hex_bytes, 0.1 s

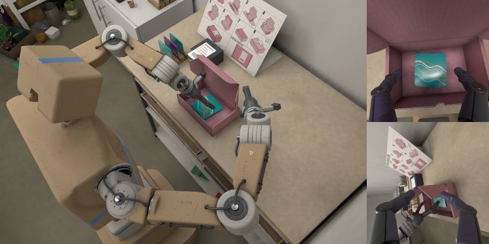R 132 890 638, -1 58 82, 16 81 -57, 53, tips 0 -35 146, 0 35 146. L -26 1037 771, 39 88 28, 57 0 -82, 112, tips 0 64 146, 0 -64 146. Base. Camera 1968, -9 84 53, 99 11 0

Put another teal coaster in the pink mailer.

8008008008008008009328008008008008008007F073973D8148107D71CC800800800800800800800800800
